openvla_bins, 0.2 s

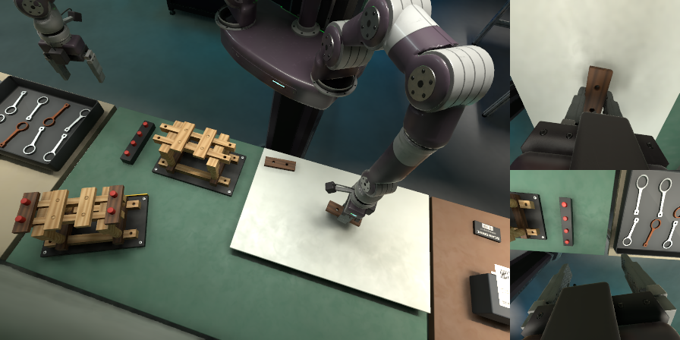R -519 -285 798, -5 47 88, -100 -6 -3, 94. L 280 133 820, -5 48 88, -46 77 -44, 35. Base. Camera 819, 5 -47 -88

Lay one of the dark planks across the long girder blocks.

128 128 128 128 128 128 255 121 125 127 128 130 133 73 128 128 128
